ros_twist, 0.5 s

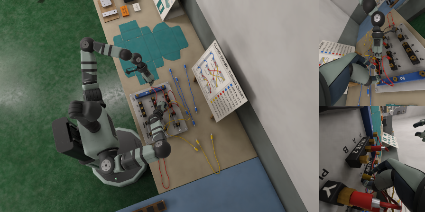R 483 79 847, 56 -1 -83, 20 97 13, 10, tips 13 23 104, 13 56 106, 5 37 62, -8 34 55. L 421 228 987, -1 0 -100, -45 89 0, 13, tips 12 -22 104, 13 -57 106, 6 -37 62, -8 -34 55. Base. Camera 317 -449 2408, 8 33 -94, 94 -33 -4

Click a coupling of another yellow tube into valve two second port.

right_twist: {linear: {x: 0.000, y: 0.000, z: 0.000}, angular: {x: 0.00, y: 0.00, z: 0.00}}
right_gripper: {position: 0.000}
right_thumb: {thumb_x: 0.000, thumb_y: 0.003, thumb_z: 0.000}
right_index: {index_x: 0.000, index_y: -0.013, index_z: -0.001}
right_middle: {middle_x: 0.000, middle_y: 0.000, middle_z: 0.000}
right_ring: {ring_x: 0.000, ring_y: 0.000, ring_z: 0.000}
left_twist: {linear: {x: 0.000, y: 0.000, z: 0.000}, angular: {x: 0.00, y: 0.00, z: 0.00}}
left_gripper: {position: 0.013}
left_thumb: {thumb_x: 0.000, thumb_y: 0.000, thumb_z: 0.000}
left_index: {index_x: 0.000, index_y: 0.000, index_z: 0.000}
left_middle: {middle_x: 0.000, middle_y: 0.000, middle_z: 0.000}
left_ring: {ring_x: 0.000, ring_y: 0.000, ring_z: 0.000}
cmd_vel: {linear: {x: 0.000, y: 0.000}, angular: {z: 0.000}}
